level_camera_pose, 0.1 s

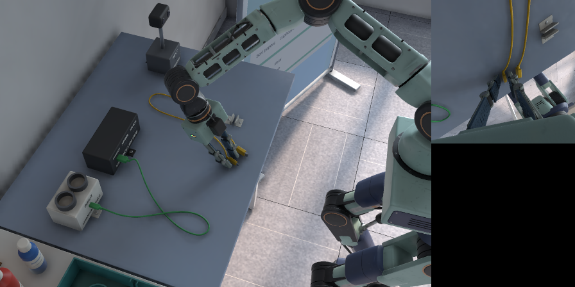R 37 1050 761, 40 92 -4, 57 -21 80, 24. Base. Camera 1077, 0 79 61, 100 0 0
R509763440540592496557479580024 B500500500

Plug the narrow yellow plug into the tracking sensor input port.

R509763441540592496557479580024
